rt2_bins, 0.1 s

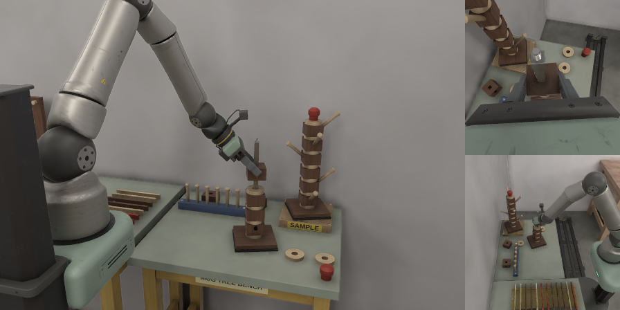R 482 -304 966, 21 -66 -72, -95 -31 1, 54. Base. Camera -635 -524 1391, 92 24 -32, 25 -97 1

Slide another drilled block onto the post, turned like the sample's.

0 128 128 121 128 128 128 154 128 128 128
